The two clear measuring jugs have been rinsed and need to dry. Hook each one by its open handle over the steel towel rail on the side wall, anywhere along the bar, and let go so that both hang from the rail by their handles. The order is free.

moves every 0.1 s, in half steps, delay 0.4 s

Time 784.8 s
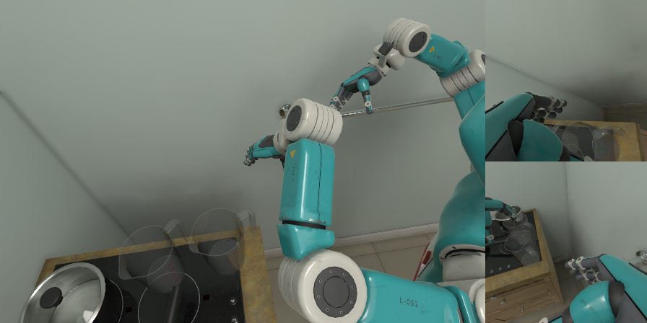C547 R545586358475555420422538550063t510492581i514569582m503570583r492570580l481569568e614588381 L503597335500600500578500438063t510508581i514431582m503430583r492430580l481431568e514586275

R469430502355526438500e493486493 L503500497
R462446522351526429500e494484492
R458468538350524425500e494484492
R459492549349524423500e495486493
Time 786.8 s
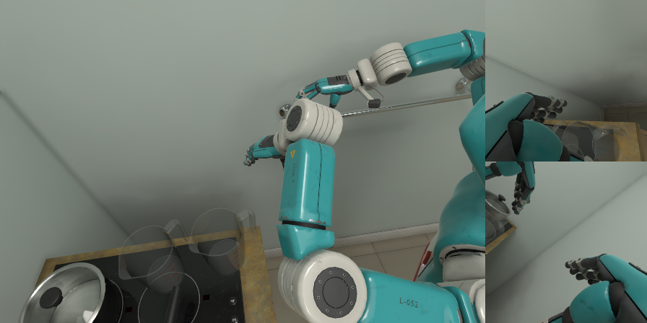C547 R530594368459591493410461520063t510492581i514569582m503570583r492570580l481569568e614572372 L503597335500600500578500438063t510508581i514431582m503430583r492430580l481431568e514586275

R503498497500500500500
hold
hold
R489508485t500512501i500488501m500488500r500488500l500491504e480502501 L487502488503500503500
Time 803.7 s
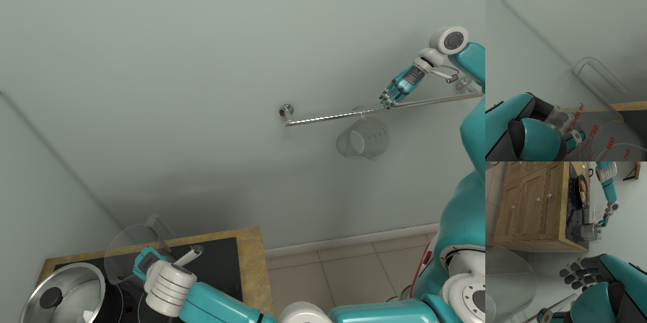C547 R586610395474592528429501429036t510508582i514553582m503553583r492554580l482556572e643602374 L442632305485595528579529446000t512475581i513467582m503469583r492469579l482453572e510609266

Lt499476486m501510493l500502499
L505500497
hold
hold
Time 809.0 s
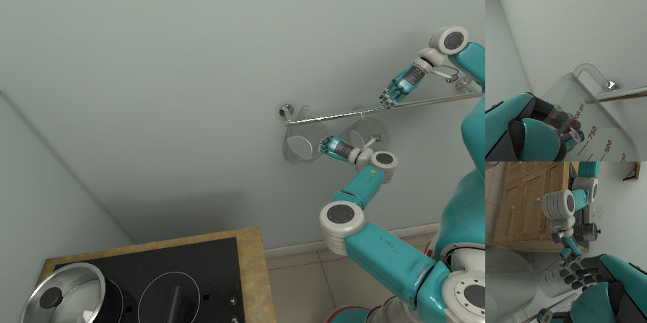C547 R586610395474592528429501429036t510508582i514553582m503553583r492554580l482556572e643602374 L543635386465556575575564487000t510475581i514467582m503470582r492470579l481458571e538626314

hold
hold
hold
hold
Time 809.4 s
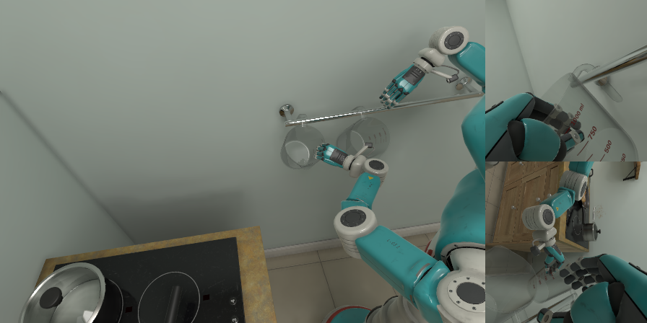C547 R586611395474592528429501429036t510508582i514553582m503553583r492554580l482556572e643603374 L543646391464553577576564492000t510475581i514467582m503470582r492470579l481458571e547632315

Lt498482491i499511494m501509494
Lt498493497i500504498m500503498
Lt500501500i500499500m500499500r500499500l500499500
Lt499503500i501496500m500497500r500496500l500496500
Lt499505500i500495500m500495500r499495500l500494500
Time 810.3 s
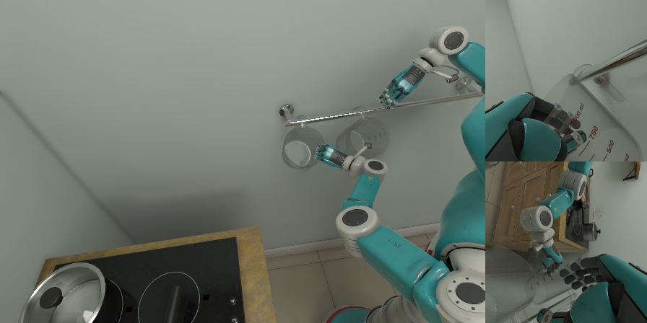C547 R586610395474592528429501429036t510508582i514553582m503553583r492554580l482556572e643603374 L543646391464553577576564492001t512478582i514465582m503468582r492469578l481457571e547632315

Li500501500m500497500
hold
hold
hold
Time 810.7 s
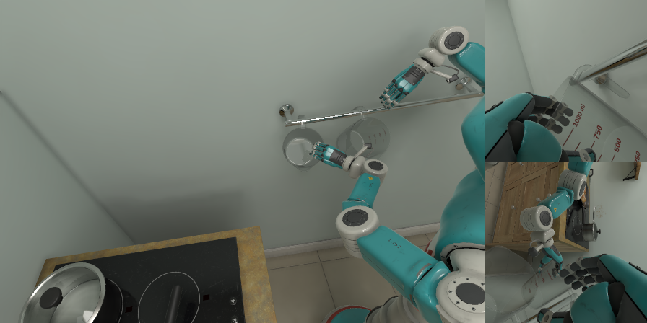C547 R586610395474592528429501429036t510508582i514553582m503553583r492554580l482556572e643603374 L543646391464553577576564492038t509495582i514445583m503450583r491451581l481443573e547632315

hold
L501496493
L502482483
L502462470
L501442453
L495432439
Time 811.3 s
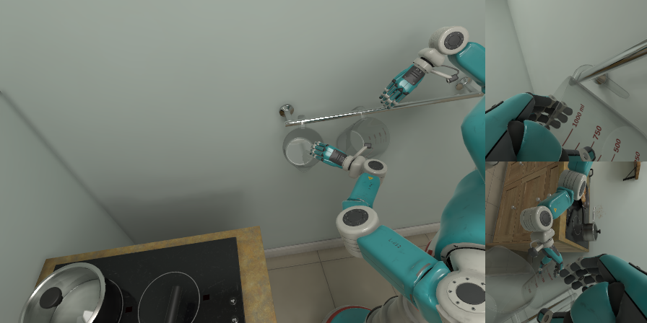C547 R586610395474592528429501429036t510508582i514553582m503553583r492554580l482556572e643603374 L543646391464553577576564492036t510492582i514446583m503447583r492446580l482445572e547632315

L475444429e437486465
L452464425e432488450
L436482424e432494435
L430494425e437498423
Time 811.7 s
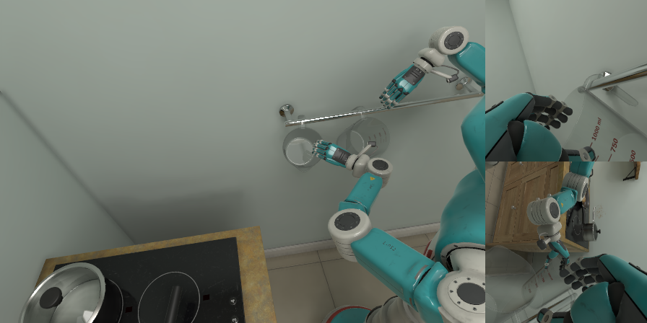C547 R586610395474592528429501429036t510508582i514553582m503553583r492554580l482556572e643603374 L543639386464553577576564492036t510492582i514446583m503447583r492446580l482445572e541631313

L429498426e446494420
L431500430e454490419
L444500442
L461498457
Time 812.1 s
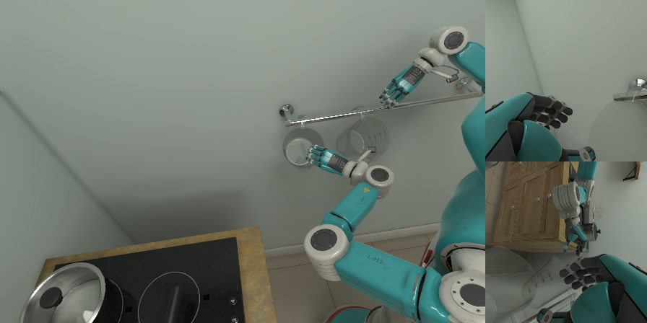C547 R586610395474592528429501429036t510508582i514553582m503553583r492554580l482556572e643602374 L534631371464553577576564492036t510492582i514446583m503447583r492446580l482445572e527629302

L479498476
hold
hold
hold
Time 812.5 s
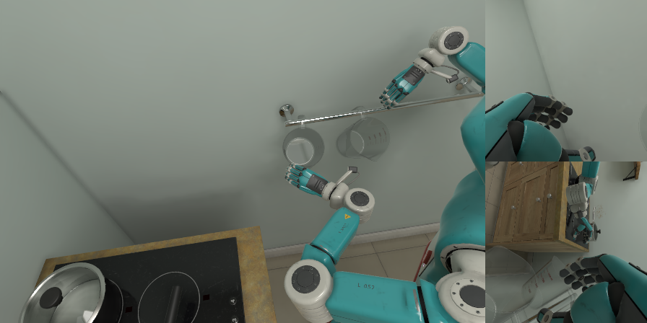C547 R586610395474592528429501429036t510508582i514553582m503553583r492554580l482556572e643603374 L520631357464553577576564492036t510492582i514446583m503447583r492446580l482445572e517628285

hold
hold
hold
hold
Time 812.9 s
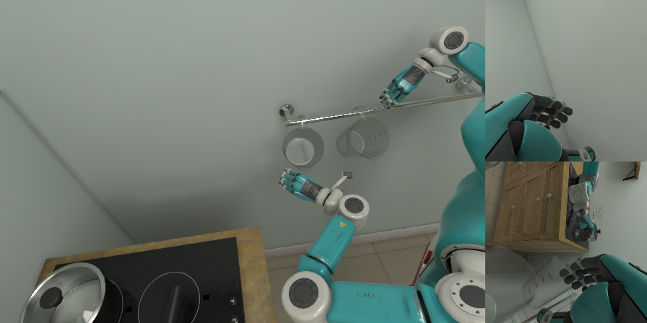C547 R586610395474592528429501429036t510508582i514553582m503553583r492554580l482556572e643603374 L517631354464553577576564492036t510492582i514446583m503447583r492446580l482445572e516627281

hold
hold
hold
hold
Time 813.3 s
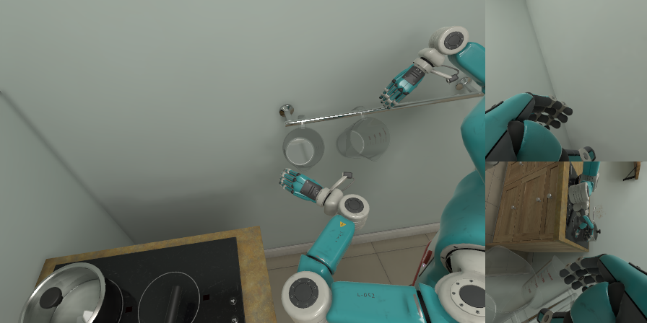C547 R586610395474592528429501429036t510508582i514553582m503553583r492554580l482556572e643603374 L517631354464553577576564492036t510492582i514446583m503447583r492446580l482445572e516627281

hold
hold
hold
hold
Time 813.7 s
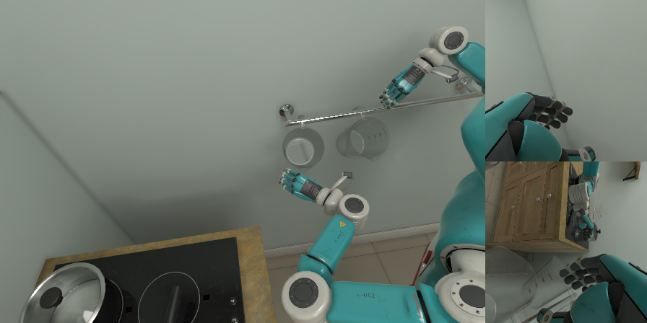C547 R586610395474592528429501429036t510508582i514553582m503553583r492554580l482556572e643603374 L517631354464553577576564492036t510492582i514446583m503447583r492446580l482445572e516627281

done
